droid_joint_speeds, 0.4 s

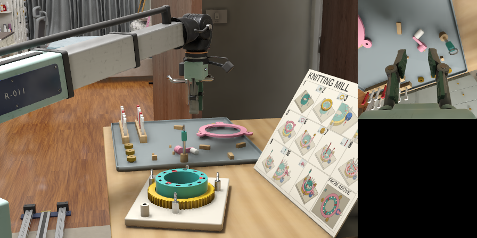R joints -5 97 197 171 0 -97 70, 867 74 145, -1 0 -100, -91 -42 1, 38. Torso joints 666. Base. Camera -260 -863 479, 72 64 -24, 66 -75 -1

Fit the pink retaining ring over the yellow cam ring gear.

[-0.08, -0.02, 0.063, 0.064, 0.01, 0.02, -0.62, 0.61, 0.000, 0.000, 0.000, 0.000]
